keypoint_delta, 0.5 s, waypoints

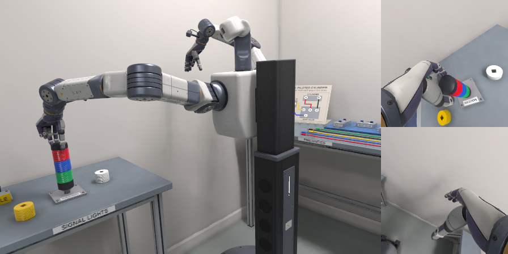R 15 1 1497, 0 100 0, -63 0 77, 96, tips 15 -12 123, 21 106 124, 4 106 125, -13 107 122, -28 104 102. L -498 239 951, 0 100 0, 71 0 -70, 63, tips 15 -7 125, 23 -86 126, 6 -86 126, -10 -41 58, -22 -41 52. Base. Camera 1261, -1 21 98, 100 6 0

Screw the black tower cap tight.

R501500501500500500500500500r500500500 L502498500517501562479500441t500499500i500499500m500500500r500501507l501501506 B500500500
